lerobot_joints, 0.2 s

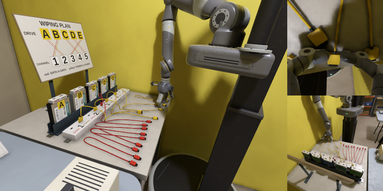R joints 23 64 7 131 37 -23 39, 354 -90 8, 0 -6 -100, 11 -99 6, 18, tips 0 -22 158, 30 125 156, 0 19 161, -30 122 160. Torso joints 863. Base. Camera -53 755 454, 52 -76 -39, -80 -59 8
{"j1.pos": 23.0, "j2.pos": 64.4, "j3.pos": 7.5, "j4.pos": 131.1, "j5.pos": 37.2, "j6.pos": -22.5, "j7.pos": 39.5, "grip.pos": 12, "thumb_x.pos": 0.0, "thumb_y.pos": -22.3, "thumb_z.pos": 158.3, "index_x.pos": 30.3, "index_y.pos": 125.0, "index_z.pos": 156.5, "middle_x.pos": 0.0, "middle_y.pos": 18.7, "middle_z.pos": 160.6, "ring_x.pos": -30.3, "ring_y.pos": 121.8, "ring_z.pos": 159.6, "t1.pos": 863.4, "forward.pos": 0.0, "left.pos": 0.0, "turn_left.pos": 0.0}

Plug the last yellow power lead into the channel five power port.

{"j1.pos": 23.0, "j2.pos": 64.2, "j3.pos": 7.5, "j4.pos": 131.2, "j5.pos": 37.2, "j6.pos": -22.4, "j7.pos": 39.4, "grip.pos": 1, "thumb_x.pos": 0.0, "thumb_y.pos": -19.3, "thumb_z.pos": 156.3, "index_x.pos": 30.3, "index_y.pos": 119.0, "index_z.pos": 162.5, "middle_x.pos": 0.0, "middle_y.pos": 12.7, "middle_z.pos": 157.6, "ring_x.pos": -30.3, "ring_y.pos": 120.8, "ring_z.pos": 159.6, "t1.pos": 863.4, "forward.pos": 0.0, "left.pos": 0.0, "turn_left.pos": 0.0}
